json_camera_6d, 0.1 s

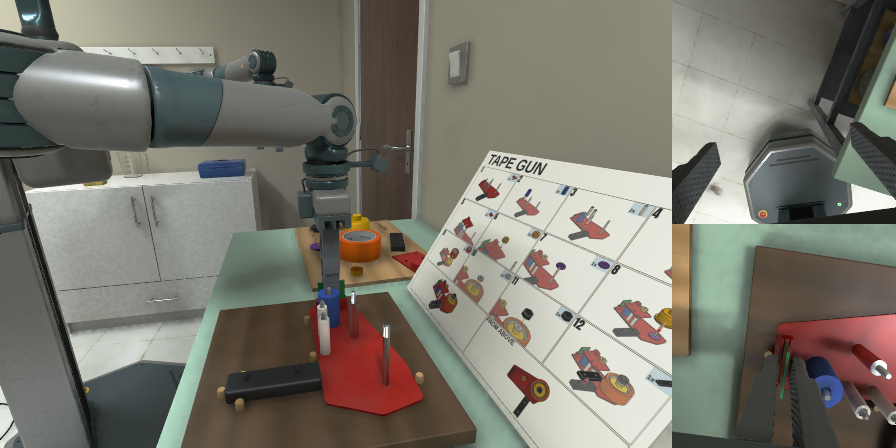R -9 101 566, 3 95 30, 16 29 -94, 13. L -224 -258 1164, 3 95 30, 60 22 -77, 128. Base. Camera 334, -3 -95 -30
{"right": {"position": [-0.009, 0.101, 0.566], "rotation": [0.986, -0.076, 0.148, 0.164, 0.295, -0.941], "gripper": 0.013}, "left": {"position": [-0.224, -0.258, 1.164], "rotation": [0.799, -0.200, 0.567, 0.601, 0.223, -0.768], "gripper": 0.128}, "base": [0.000, 0.000, 0.000]}

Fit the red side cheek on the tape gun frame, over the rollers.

{"right": {"position": [-0.009, 0.086, 0.561], "rotation": [0.986, -0.077, 0.148, 0.164, 0.294, -0.942], "gripper": 0.013}, "left": {"position": [-0.224, -0.258, 1.164], "rotation": [0.799, -0.199, 0.567, 0.601, 0.223, -0.768], "gripper": 0.128}, "base": [0.000, 0.000, 0.000]}
